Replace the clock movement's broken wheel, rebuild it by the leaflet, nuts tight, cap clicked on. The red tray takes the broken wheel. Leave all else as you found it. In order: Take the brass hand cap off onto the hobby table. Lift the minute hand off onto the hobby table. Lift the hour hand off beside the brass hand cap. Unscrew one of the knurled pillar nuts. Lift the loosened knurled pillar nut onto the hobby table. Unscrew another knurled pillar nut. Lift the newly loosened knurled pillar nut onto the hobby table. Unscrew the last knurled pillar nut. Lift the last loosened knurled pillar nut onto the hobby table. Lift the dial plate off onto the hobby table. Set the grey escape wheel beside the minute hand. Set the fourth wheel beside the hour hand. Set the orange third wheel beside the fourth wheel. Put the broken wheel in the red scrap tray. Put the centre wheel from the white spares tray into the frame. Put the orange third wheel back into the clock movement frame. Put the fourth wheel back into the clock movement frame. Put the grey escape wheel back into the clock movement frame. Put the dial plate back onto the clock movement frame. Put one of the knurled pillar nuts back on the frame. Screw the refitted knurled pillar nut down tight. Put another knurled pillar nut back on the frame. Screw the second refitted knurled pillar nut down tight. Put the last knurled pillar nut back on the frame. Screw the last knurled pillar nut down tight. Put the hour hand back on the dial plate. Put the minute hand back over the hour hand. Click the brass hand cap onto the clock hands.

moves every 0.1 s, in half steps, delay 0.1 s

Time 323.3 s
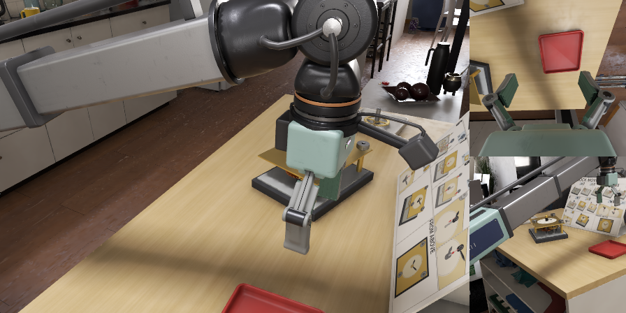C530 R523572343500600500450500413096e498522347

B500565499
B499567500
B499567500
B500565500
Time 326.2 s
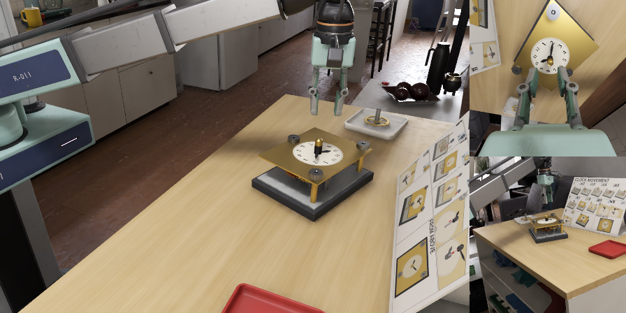C530 R542573427500600499402500520032e519523432

hold
hold
hold
hold
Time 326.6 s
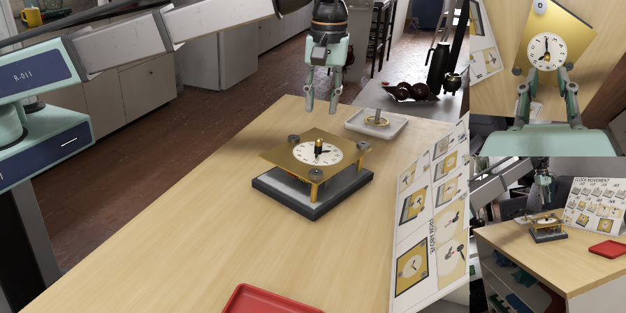C530 R541573429500600500405500531032e517523434

R501516502
R501534502
R504556503
R505572504
R505578504
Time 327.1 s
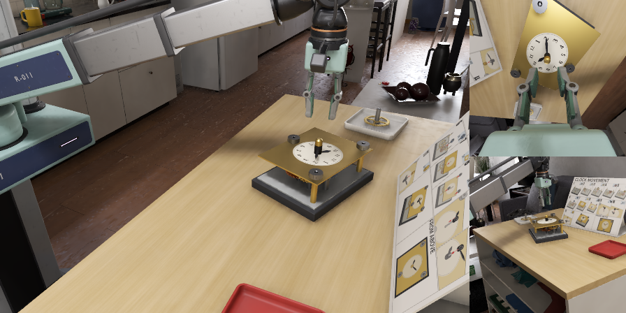C530 R541576430501600500405500531032e518527434

R503574505
R501560502
R501542502
R500524500
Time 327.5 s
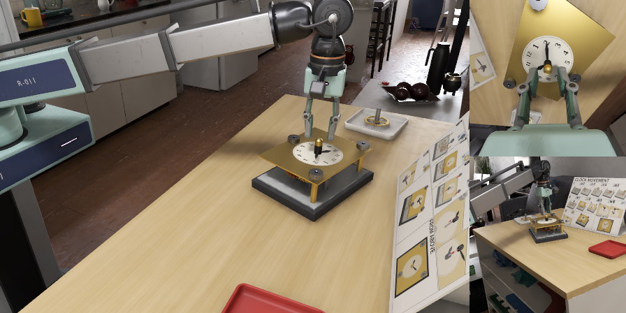C530 R542588430500600500405500531032e518537435

hold
hold
R500500500500500500468
hold
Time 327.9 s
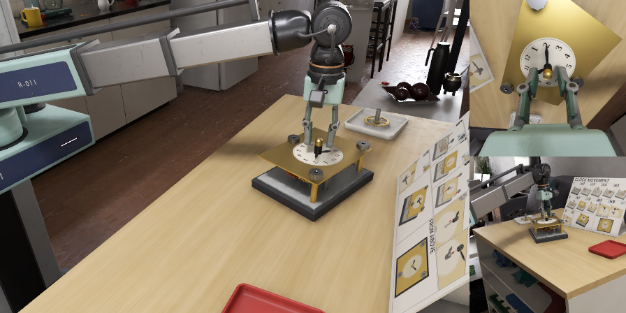C530 R542592430500600500405500531032e518540435

hold
hold
hold
hold
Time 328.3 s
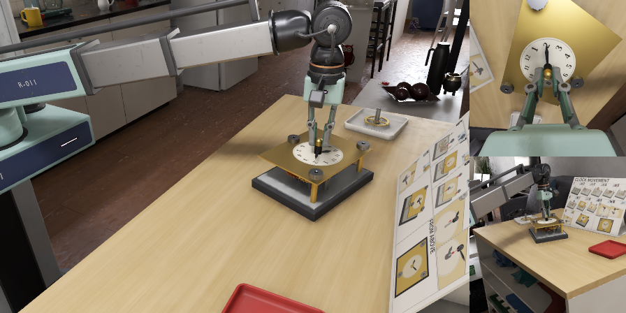C530 R542592430500600500405500531014e518540435

R500482500
R498466501
R490452507
R480456518
R456476537
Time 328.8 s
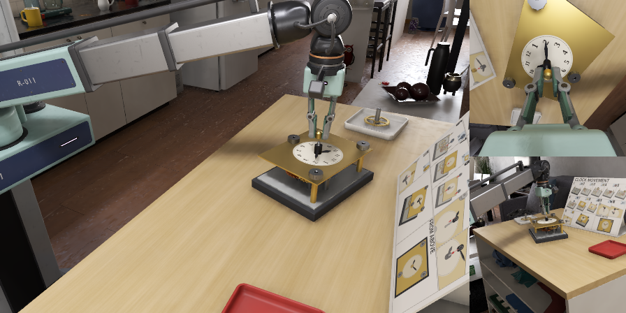C530 R542587431500600500405500531014e518536435

R433496557
R410516573
R398530585
R396538586
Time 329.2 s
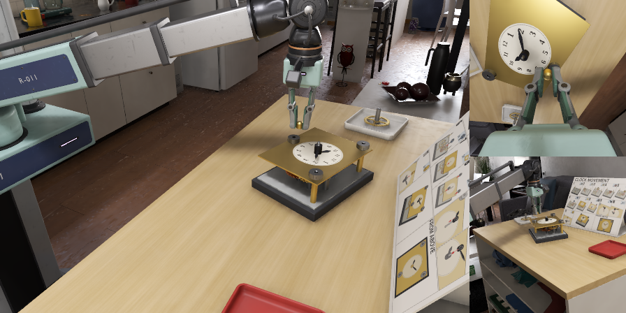C530 R531586440501600500405501531014e509535442

R406544578
R430554560501500502500
R454566541
R477586521
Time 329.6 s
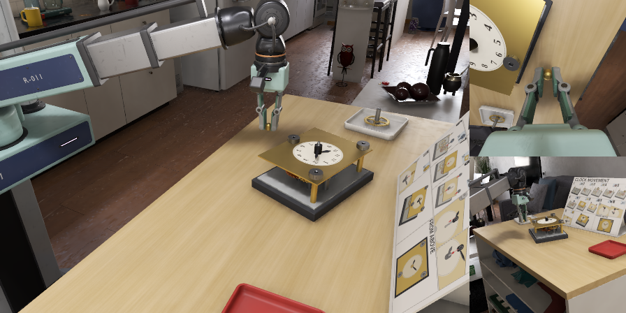C530 R518592451500600500405501531014e493541453

R489604508
R496604502
R498594501
R498570501
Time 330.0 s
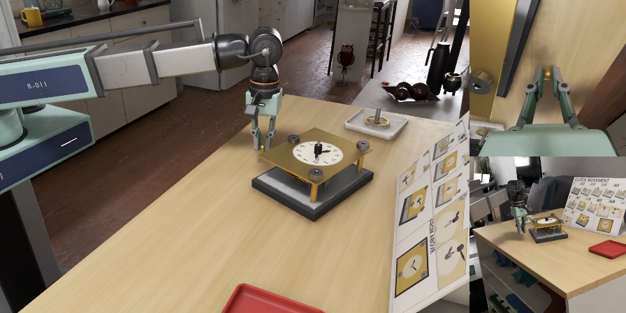C530 R515609454500600500405500531014e490554455

R500546500
R500524500
hold
hold
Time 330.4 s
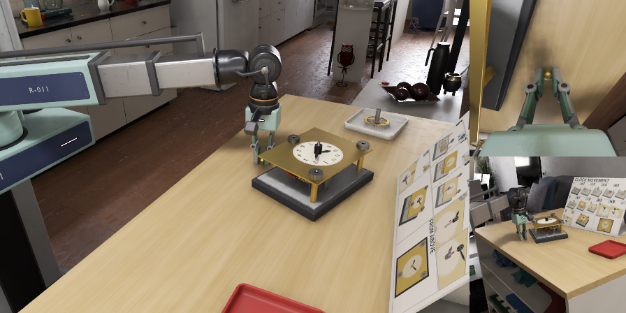C530 R515617454500600500405500531014e490562455

hold
hold
R500500500500500500518
hold
hold
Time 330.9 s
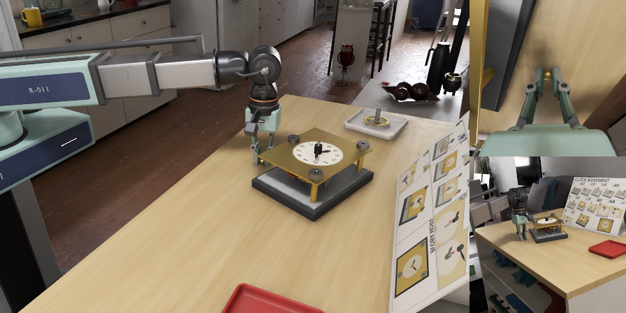C530 R515617454500600500405500531014e490562455

hold
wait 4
R500486500
R500466500
R500432500
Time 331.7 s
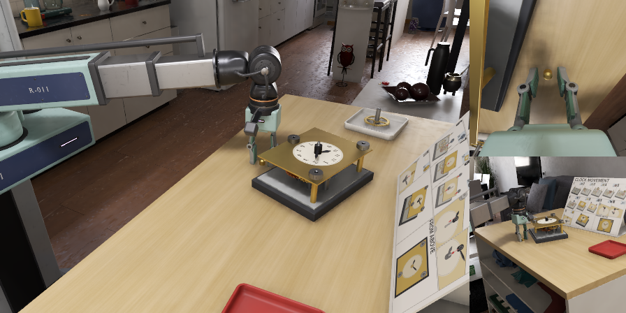C530 R515617454500600500405500531032e490562455

R500404500
R500392500
R501396497
R512414489
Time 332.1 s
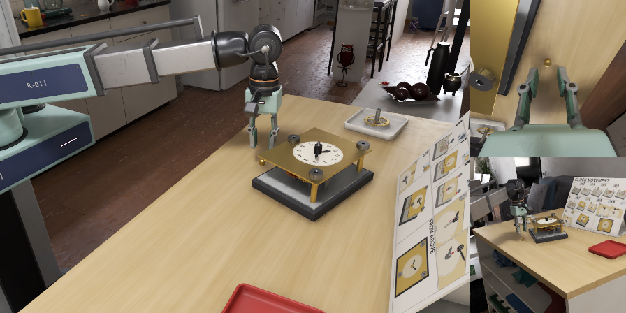C530 R515604454500600500405500531032e490551455

R526432477
R551450456
R576462439
R594470422
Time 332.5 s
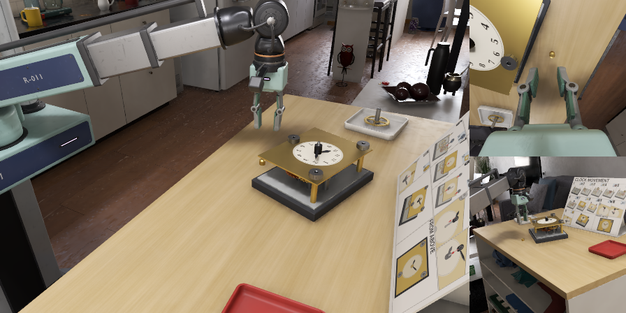C530 R518591451500600500405500531032e494540453

R600476416500498500500
R597484418
R586492428
R565502447
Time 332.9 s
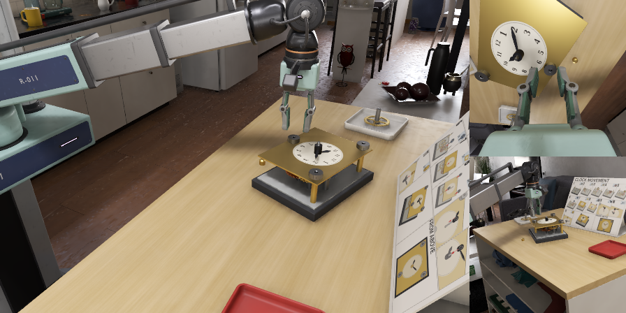C530 R533587438500600501405500530032e509536441

R543510466
R522510481
hold
hold
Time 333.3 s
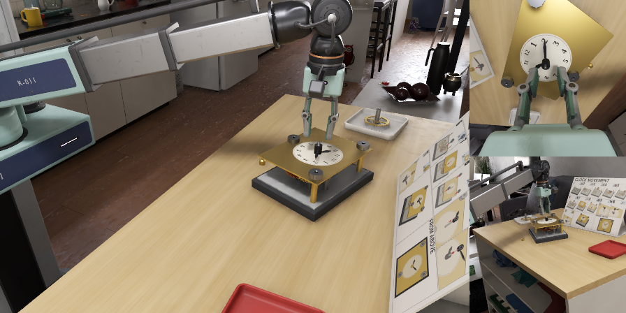C530 R542588431500600501405500530032e518536435

hold
hold
R500516500
R499530498
R499538498
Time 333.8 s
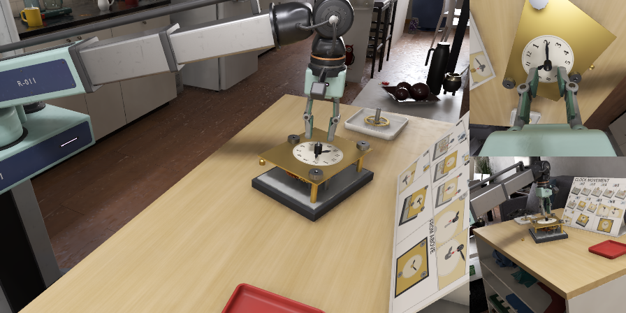C530 R542588431500600500405500530032e518537435

R499532498
R500520500
hold
hold
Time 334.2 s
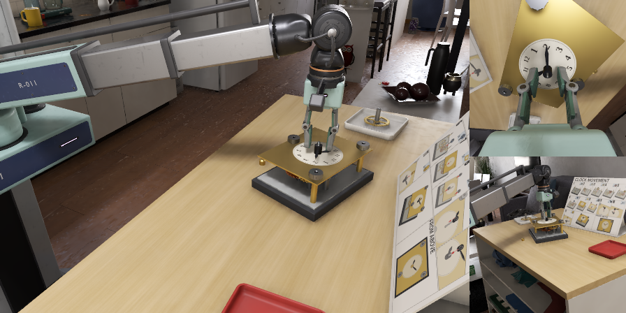C530 R542593430500600500405500530032e518542434

R500502500500500500468
hold
hold
hold
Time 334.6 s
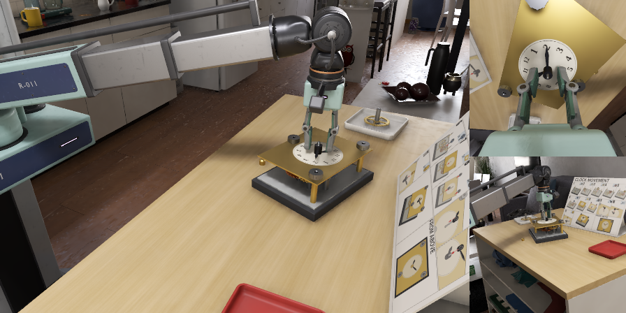C530 R542594430500600500405500530031e518542435

hold
hold
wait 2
R500484500
R500468500
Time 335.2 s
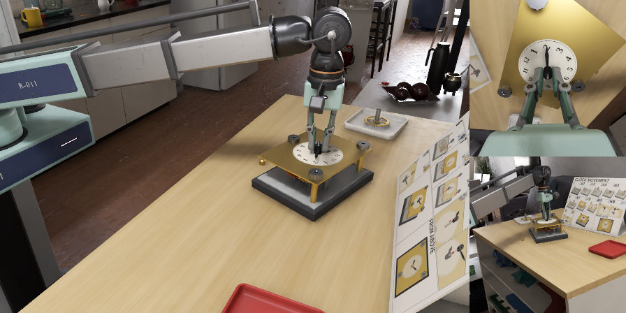C530 R542594430500600500405500530015e518542434

R496448497
R487440493
R468454483500496500500
R445478470500492500500
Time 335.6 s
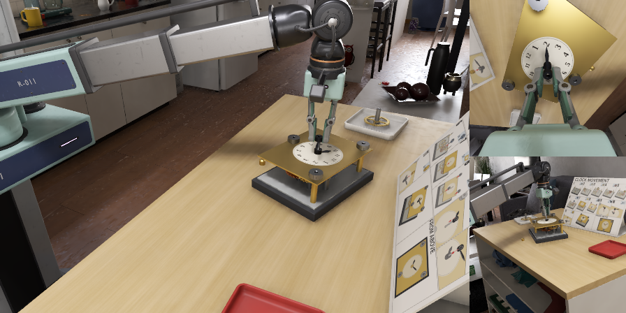C530 R542588430500600500405500530015e518536434

R419502455500488500500
R398518441500484500500
R384526433498484501500
R382532432498482501500
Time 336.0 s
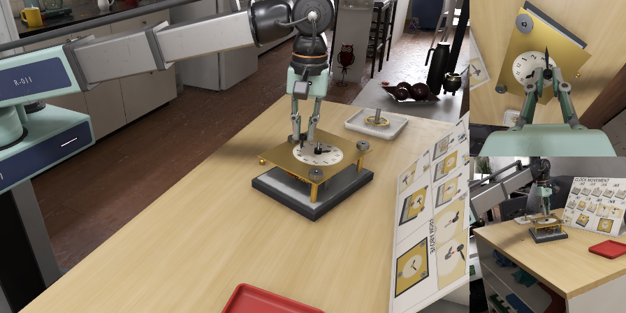C530 R531586424500600500403500525015e507535429

R385534435498484501500
R395538441500484500500
R419552455500488500500
R444570467
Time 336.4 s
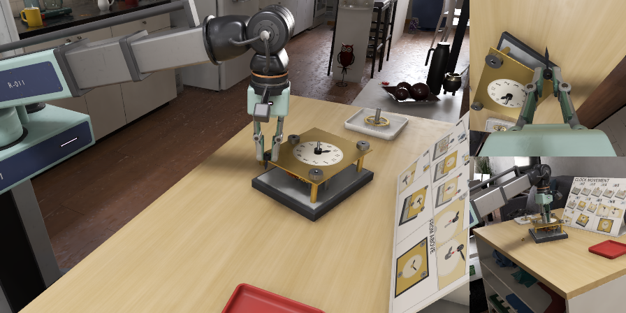C530 R514591415500600500401500517015e489540421

R470590482
R485602490
R495598498
R498584501
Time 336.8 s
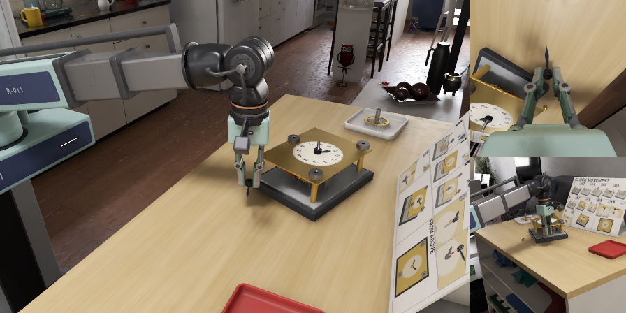C530 R505604409500600500401500512015e482551418

R498562501
R500542500
R500522500
hold
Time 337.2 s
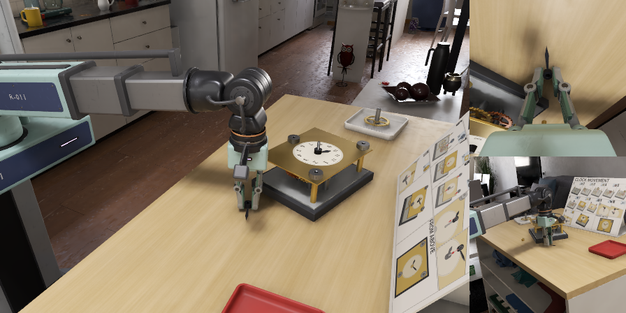C530 R505616409500600500401500512015e481561418

hold
hold
R500500500500498500517
hold
hold
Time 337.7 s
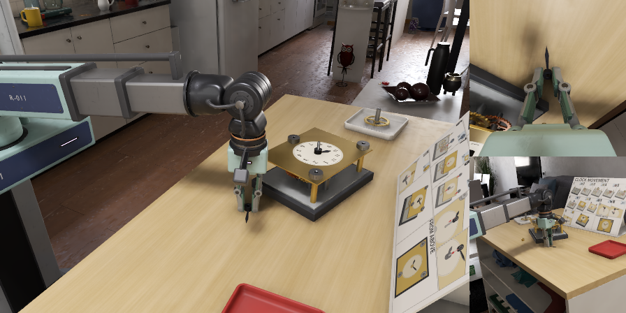C530 R505617409500600500401500512015e481562418

hold
hold
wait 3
R500484500
R500460500500504500500
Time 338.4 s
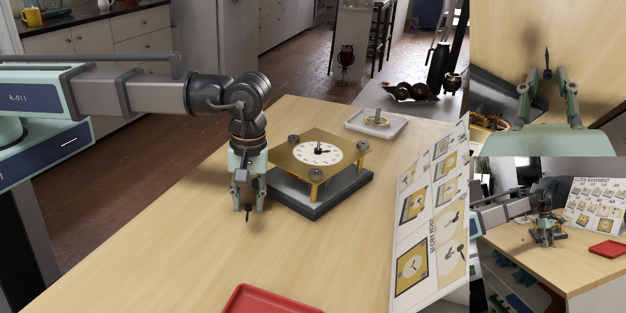C530 R505617409500600500401500512032e481562418

R503424501500520500500
R509394504500540500500
R526382515500564500500
R549388528500580500500
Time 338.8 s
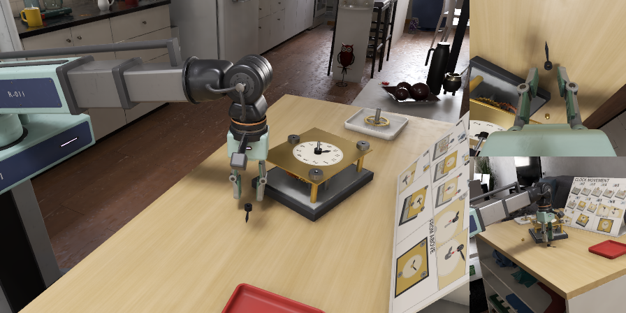C530 R505607409500600500402500520032e482554418

R579412546501588502500
R602436559501590502500
R618454568500590500500
R626466573500588500500
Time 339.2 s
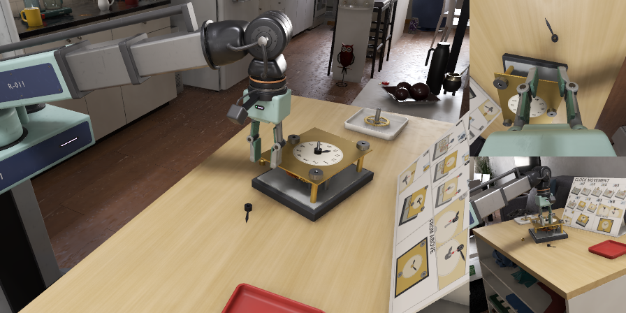C530 R516592415500600500421500561032e492540422

R620476571500584500500
R610486566500576500500
R584498550500560500500
R556508533501544497500
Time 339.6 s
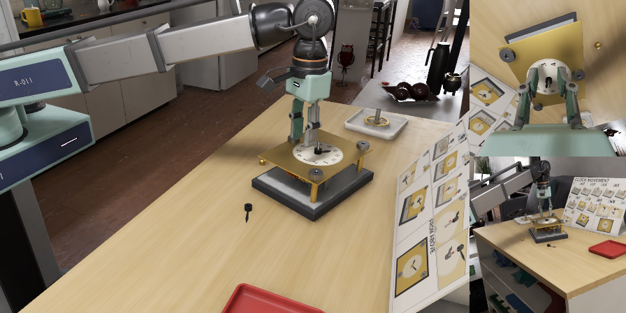C530 R535587426499600500457500590032e511536431

R530510518501526497500
hold
hold
R500500500500502500500
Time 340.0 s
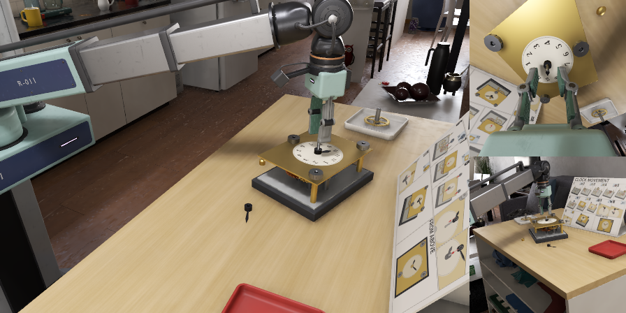C530 R542588431500600500475500597032e518537435

hold
hold
R499512498
R499524498
R501538497
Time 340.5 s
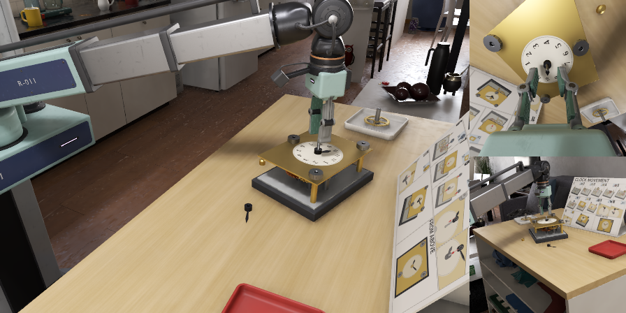C530 R542588431500600500476500597032e518537435

R502542499
R500538500
R500530500
hold
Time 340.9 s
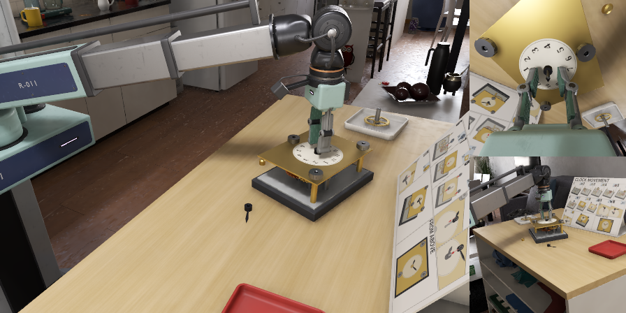C530 R542595430500600500476500597032e518542435

hold
hold
R500500500500500500468
hold
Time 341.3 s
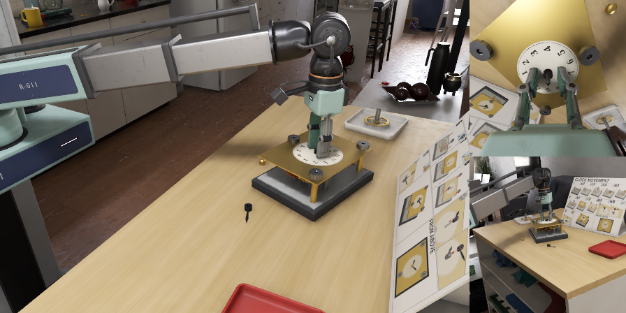C530 R542597430500600500476500597032e518544435

hold
hold
hold
hold
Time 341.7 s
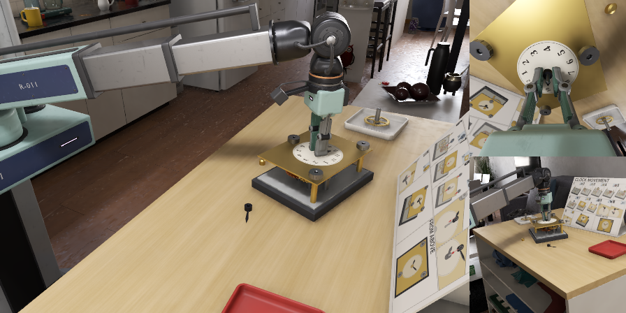C530 R542597430500600500476500597015e518544435

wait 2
R500484500
R500466500
R498444501
R494432501
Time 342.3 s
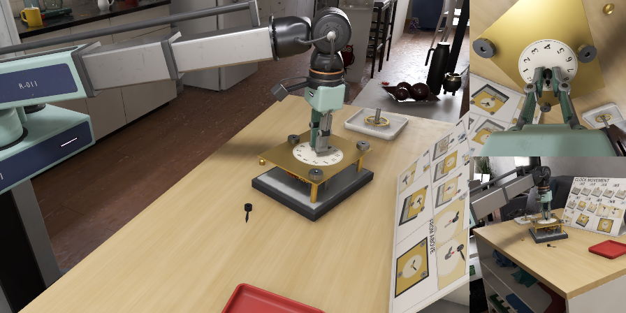C530 R542595430500600500476500597015e518542435

R480442504
R457462509
R425492517
R399512523
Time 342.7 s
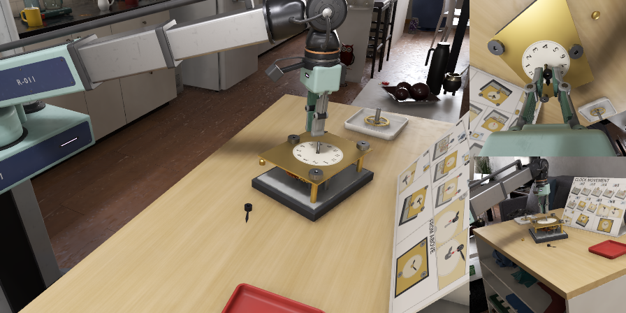C530 R539586431500600500476500597015e515535435

R378524527500498500500
R368530530
R368532530
R373536530
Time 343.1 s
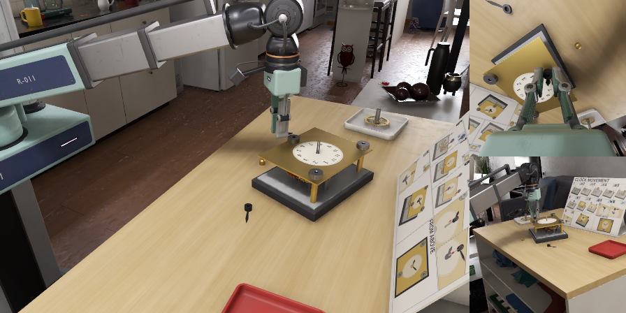C530 R522588435500600500476500597015e498537439

R389552526
R408572520
R439592513
R464604508
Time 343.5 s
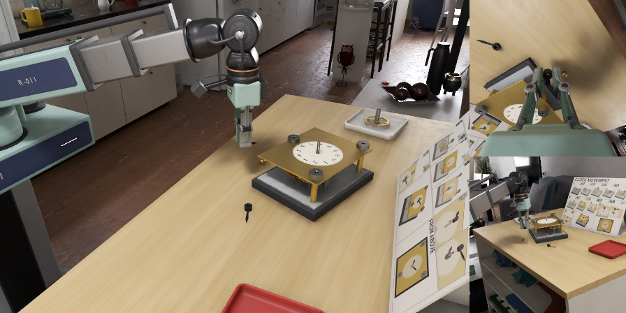C530 R502598440500600500475500597015e479545444

R482600505
R492586502
R496562500
R498540501
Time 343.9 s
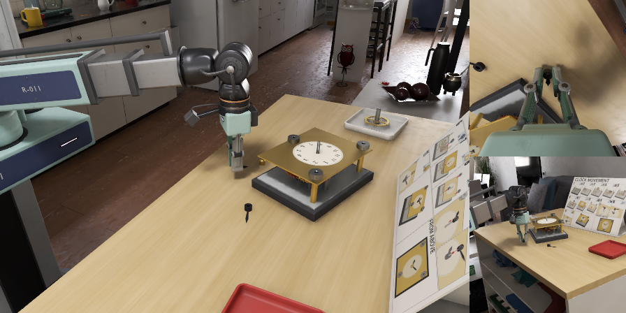C530 R499613441500600500475500597015e474558445

R500522500
R500510500
hold
hold
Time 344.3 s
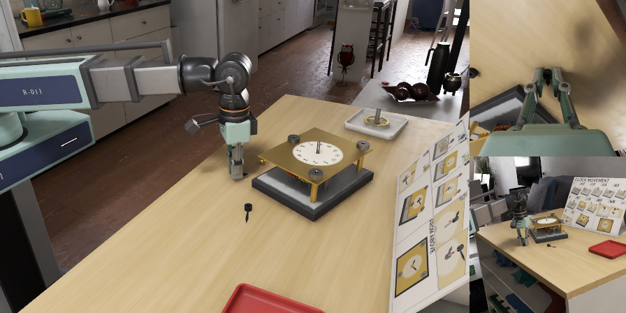C530 R499617441500600500475500597015e474562445

hold
R500500500500498500517
hold
hold
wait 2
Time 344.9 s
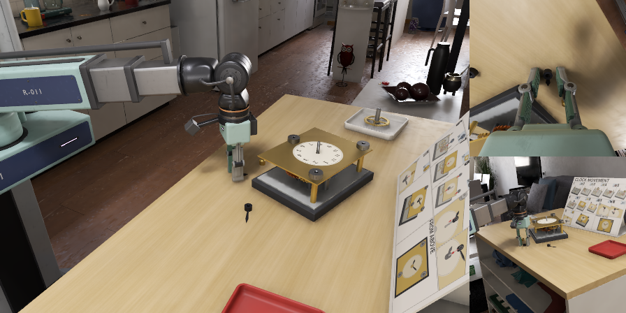C530 R499617441500600500475500597032e474563445

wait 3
R500482500
R500460500
R500424500
R502396499500502500510
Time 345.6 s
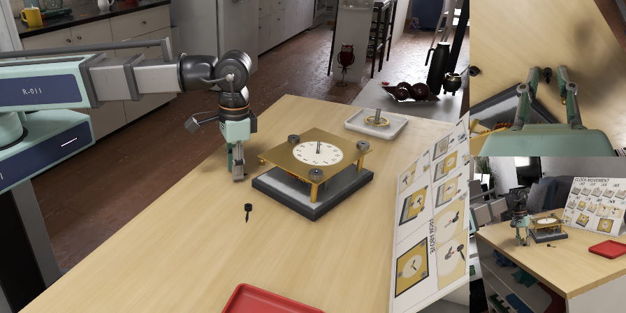C530 R499615441500600500475500597032e474561445

R504390495
R512400489
R532428471501508502500
R556454452501514502500
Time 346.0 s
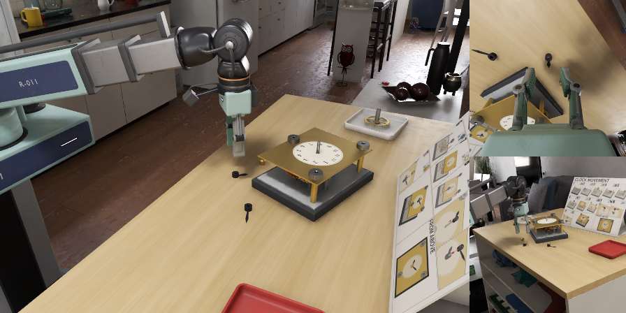C530 R499599440500600500475500597042e475547444

R582472429500522500500
R600480412500526500500
R609484403500528500500
R613486398500528500500
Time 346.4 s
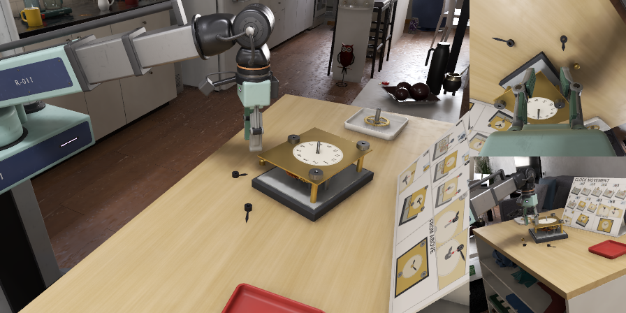C530 R510592430500600500485500599042e486541435

R612488401500528500500
R607490404499528498500
R589494420499522498500
R565496440499516498500
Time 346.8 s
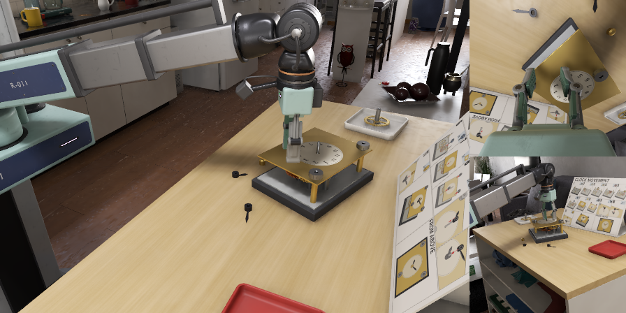C530 R528590414500600501501499600042e505539421

R538496466498510501500
R518498483
hold
R502500499
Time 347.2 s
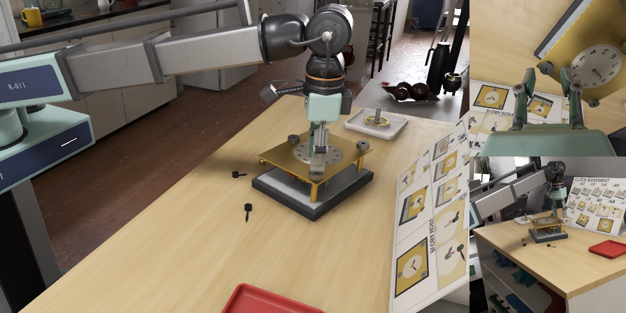C530 R536590407500600500508500600042e513538414

hold
hold
R502510499
R502520499
R502530499
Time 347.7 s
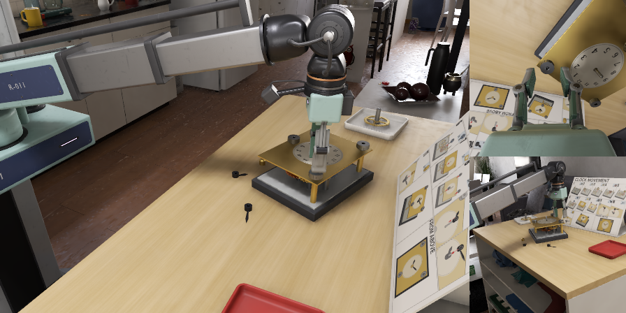C530 R537590407500600500509500600042e513538414

R499534498
R499532498
R500526500
hold
